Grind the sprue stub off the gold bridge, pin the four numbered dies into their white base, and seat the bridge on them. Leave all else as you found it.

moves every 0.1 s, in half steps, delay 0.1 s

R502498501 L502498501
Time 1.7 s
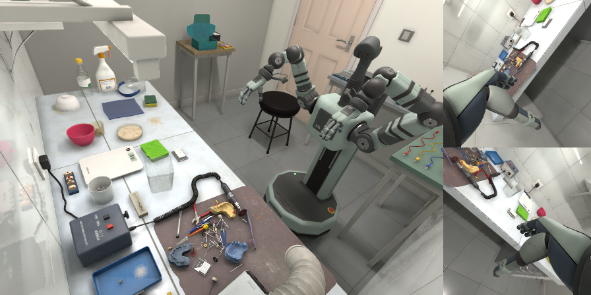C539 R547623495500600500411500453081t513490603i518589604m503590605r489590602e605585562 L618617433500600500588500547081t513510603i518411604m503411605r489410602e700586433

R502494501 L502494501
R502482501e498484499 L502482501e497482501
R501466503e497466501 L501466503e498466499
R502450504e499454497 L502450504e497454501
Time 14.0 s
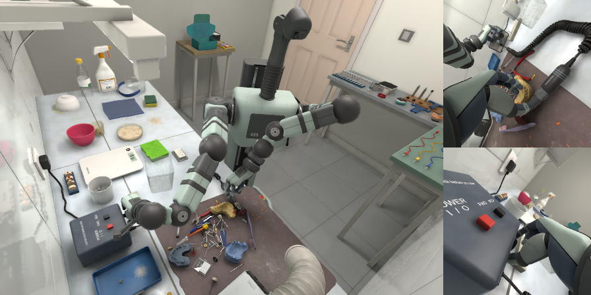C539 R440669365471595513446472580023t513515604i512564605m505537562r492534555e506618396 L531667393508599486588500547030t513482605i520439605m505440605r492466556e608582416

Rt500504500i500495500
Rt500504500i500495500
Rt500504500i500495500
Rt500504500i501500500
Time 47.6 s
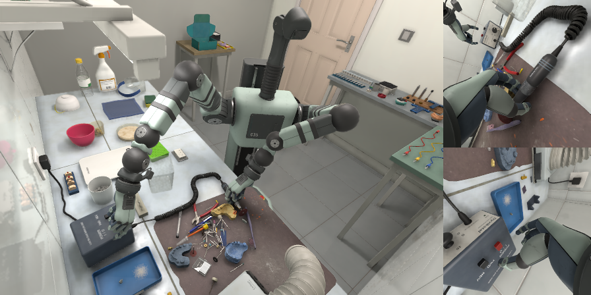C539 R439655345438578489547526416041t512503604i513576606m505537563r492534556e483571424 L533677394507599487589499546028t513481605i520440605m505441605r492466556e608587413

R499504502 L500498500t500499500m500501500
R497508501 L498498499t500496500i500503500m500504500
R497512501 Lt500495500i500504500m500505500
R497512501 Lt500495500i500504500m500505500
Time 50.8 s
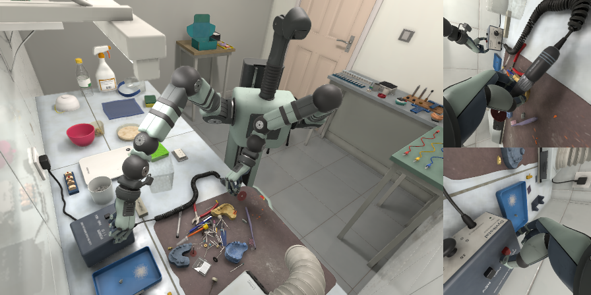C539 R439661344438578489547526416033t512508605i513570606m505537562r492534556e482574421 L532669395520590462589500546000t513464602i520452604m505456603r492464547e594577423

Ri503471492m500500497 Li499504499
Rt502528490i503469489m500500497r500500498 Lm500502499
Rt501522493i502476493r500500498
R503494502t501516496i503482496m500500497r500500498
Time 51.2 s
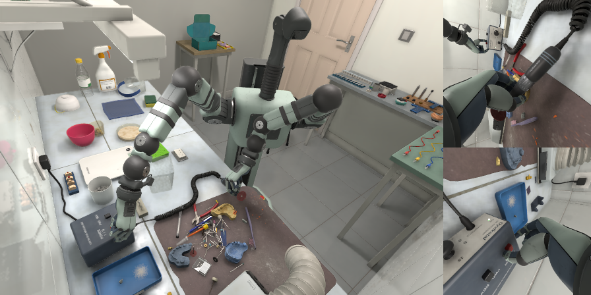C539 R440661344438578489548525416019t513518604i512564605m505537559r492534553e482574421 L532669395520590462589500546000t513464602i520452604m505456603r492464547e594577423

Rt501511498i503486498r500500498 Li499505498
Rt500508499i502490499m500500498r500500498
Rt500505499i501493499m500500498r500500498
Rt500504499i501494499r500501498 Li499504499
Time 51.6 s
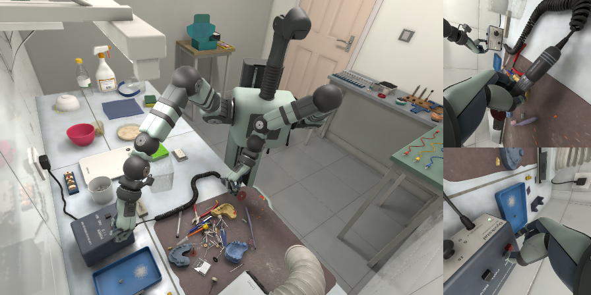C539 R440660344438578489548526416020t513518604i513564605m505537556r492534550e482574421 L532669395520590462589500546000t513464602i520453604m505457603r492464547e594577423

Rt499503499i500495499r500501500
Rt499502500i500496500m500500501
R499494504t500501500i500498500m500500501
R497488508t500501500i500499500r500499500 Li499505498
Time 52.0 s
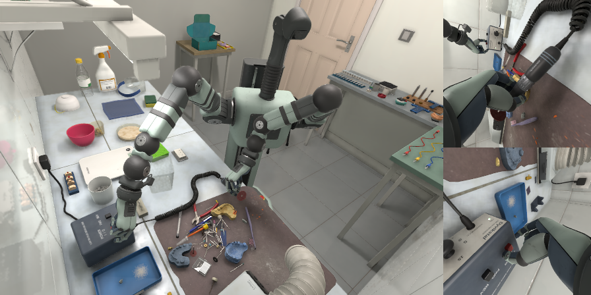C539 R440660344438578489547526416022t513517604i512565605m505537554r492535549e482574421 L532669395520590462589500546000t513464602i519453604m505457603r492464547e594577423

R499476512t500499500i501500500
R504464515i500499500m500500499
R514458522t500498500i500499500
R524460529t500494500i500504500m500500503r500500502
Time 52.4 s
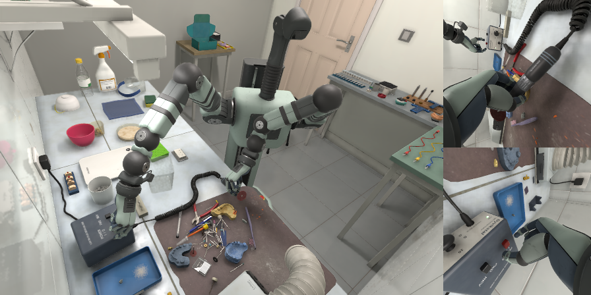C539 R440656345438578489547526416023t513517604i513566606m505537555r492534549e483572424 L532669395520590462589500546000t513464602i519453603m505457603r492464547e594577423

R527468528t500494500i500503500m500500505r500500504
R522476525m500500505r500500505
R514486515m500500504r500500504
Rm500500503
